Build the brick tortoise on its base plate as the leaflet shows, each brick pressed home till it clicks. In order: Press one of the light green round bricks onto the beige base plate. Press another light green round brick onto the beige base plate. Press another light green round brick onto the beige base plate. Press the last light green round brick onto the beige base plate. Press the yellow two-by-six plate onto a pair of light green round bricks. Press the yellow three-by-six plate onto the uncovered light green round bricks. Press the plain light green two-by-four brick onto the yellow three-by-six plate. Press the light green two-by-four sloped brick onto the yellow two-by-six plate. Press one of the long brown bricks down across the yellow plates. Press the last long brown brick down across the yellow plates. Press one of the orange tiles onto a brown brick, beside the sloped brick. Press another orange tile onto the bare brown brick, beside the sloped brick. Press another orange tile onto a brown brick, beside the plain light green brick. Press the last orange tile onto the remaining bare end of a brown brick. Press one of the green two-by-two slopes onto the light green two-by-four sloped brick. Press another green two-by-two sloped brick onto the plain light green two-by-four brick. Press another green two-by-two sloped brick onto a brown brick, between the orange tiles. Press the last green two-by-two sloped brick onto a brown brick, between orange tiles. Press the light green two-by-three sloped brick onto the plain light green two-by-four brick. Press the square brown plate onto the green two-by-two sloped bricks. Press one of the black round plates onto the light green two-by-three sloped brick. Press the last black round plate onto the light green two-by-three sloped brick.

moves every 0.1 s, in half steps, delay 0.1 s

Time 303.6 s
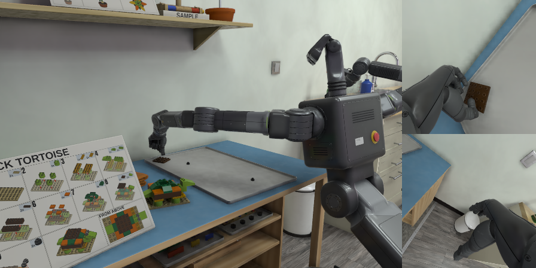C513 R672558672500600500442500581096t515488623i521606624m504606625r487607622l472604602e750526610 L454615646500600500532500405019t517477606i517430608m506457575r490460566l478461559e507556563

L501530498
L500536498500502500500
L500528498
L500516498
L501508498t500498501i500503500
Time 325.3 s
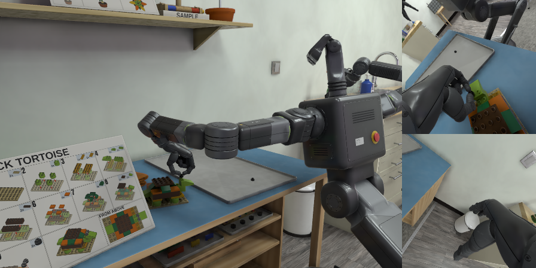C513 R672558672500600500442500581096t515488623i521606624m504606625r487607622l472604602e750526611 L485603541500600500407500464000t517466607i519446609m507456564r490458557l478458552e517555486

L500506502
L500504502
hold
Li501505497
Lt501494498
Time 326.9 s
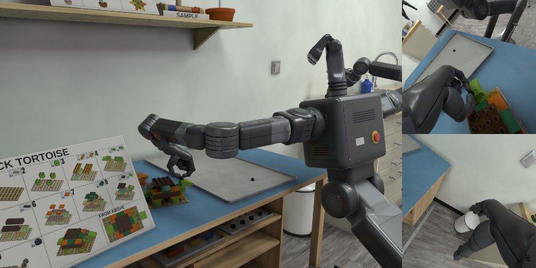C513 R672558672500600500442500581096t515488623i521606624m504606625r487607622l472604602e750526611 L485606541499600500407499464000t518466606i521446608m507455563r490457556l478458551e516555486

Lt500494498i499507496r500500499
L502504500t500498499i499502499r500500499
L500500500t500501500i500499500r500500501
L500498500t501502500i501499500
L500496500t501503501i501498500
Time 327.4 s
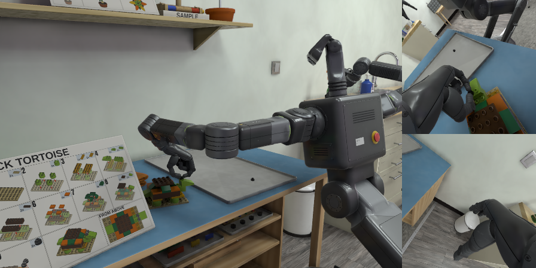C513 R672558672500600500442500581096t515488623i521606624m504606625r487607622l472604602e750526611 L485606541500600500407500464000t517465606i520445608m507455563r490457556l478458551e517556486

L500492500t500503500i500497500
L502486501t500506501i500493500m500501502r500501501l500501501
L505472505t499504500i498492500m500501505r500502504
L514460509t500501500m500500506r500500504l501502505
L540460523502506500500t500499500m500500506r500501504l501501504
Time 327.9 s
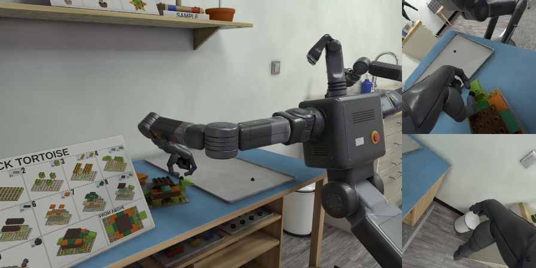C513 R672558672500600500442500581096t515488623i521606624m504606625r487607622l472604602e750526610 L485603541500600500407500464010t518472606i521439608m507456565r490458558l478459552e517555485

L571472541500510500500i498499500m500500506
L595486554500514500500r500500502l501501503
L604494560500516498500m499501503r500500502
L609498563500516498500r500500502
L612498564500516498500r500500502l500500502
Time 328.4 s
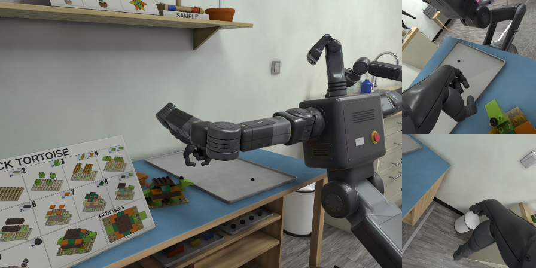C513 R672558672500600500442500581096t515488623i521606624m504606625r487607622l472604602e750526611 L502597550499600500404499472010t518471606i518436608m507456573r490459563l479461557e518555484

L609500563502516500500m500500501r500500502
L609500563501516498500
L611500562501516498500r500501501
L611500562501516498500
L611500562502514500500e463480570
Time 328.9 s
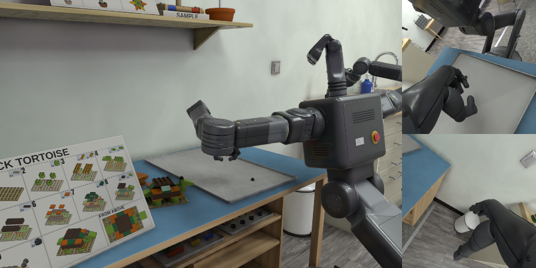C513 R672558672500600500442500581096t515488623i521606624m504606625r487607622l472604602e750526611 L529597565500600500401500485010t518471606i518436608m506456574r490459566l479461559e513554491

L607502563500514500500e462474585
L598518557500514500500e465478588
L583540548501512498500e473494586
L552562529501508498500e482506556
L521572511e492514527
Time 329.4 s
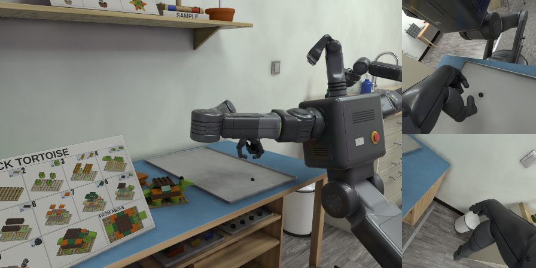C513 R672558672500600500442500581096t515488623i521606624m504606625r487607622l472604602e750526611 L553601579499600499400499497010t518471606i518436608m506456574r490460566l479461559e505550510

L502566501
L498548500
L498526500
hold
hold
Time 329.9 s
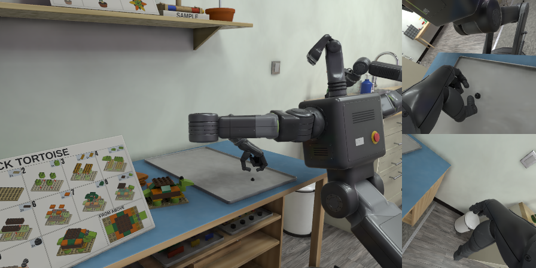C513 R672558672500600500442500581096t515488623i521606624m504606625r487607622l472604602e750526611 L556614581500600500400500499010t518471606i518436608m506456574r490460566l479461559e504553514

hold
hold
hold
L500500498
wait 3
L500514498
L500530498
L500534498
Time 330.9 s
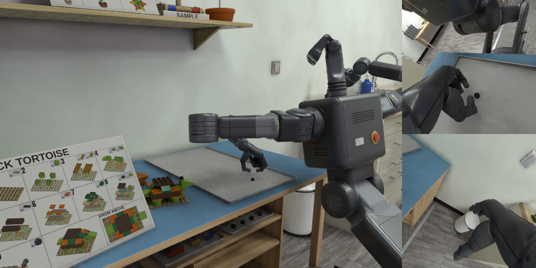C513 R672558672500600500442500581096t515488623i521606624m504606625r487607622l472604602e750526611 L556615580500600500400500499010t518471606i518436608m506456574r490460566l479461559e504553514

L500528500
L500518500
L500510500t500497500i500503500
L500504500t500495500i501505500
Li501505500
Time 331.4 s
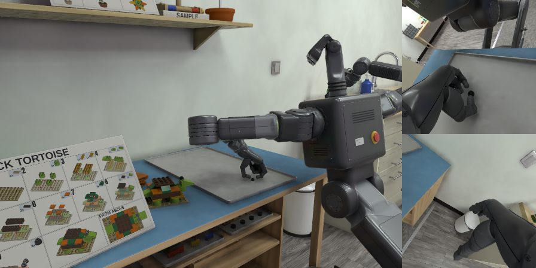C513 R672558672500600500442500581096t515488623i521606624m504606625r487607622l472604602e750526611 L556622580500600500400500499009t518470606i518436608m506456574r490460566l479461559e504555515

Li501505500
Lt500498500i500505500
Li500505500
Lt500498500i500505500
Lt500497500i501505499
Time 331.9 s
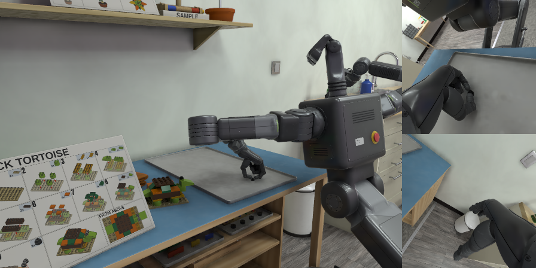C513 R672558672500600500442500581096t515488623i521606624m504606625r487607622l472604602e750526611 L556622580500600500400500499000t518465606i519444608m506456574r490460566l479461559e504555515

L500498500t500501500i500501499
Lt500498498i500504497m500500499r500500499
Lt501495496i501506496m500500497r500500497l500499498
L500498500t501492496i502507496l501500497
L500494500t501495497i501505497m500500497r500500497l501499497
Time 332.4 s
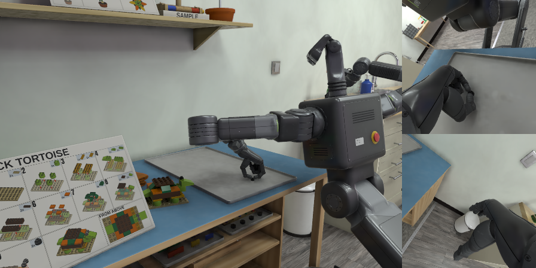C513 R672558672500600500442500581096t515488623i521606624m504606625r487607622l472604602e750526611 L556622580500600500400500499000t518465606i519446608m506456573r490460564l479461558e504555515

L500490500t500497498i500503498m500500497r500500497l501499497
L500482500m500500497r500500497l500500498
L500468500i500503499m500500497r500500497l500500498
L500448500m500500497r500499498l500499498
L500428498
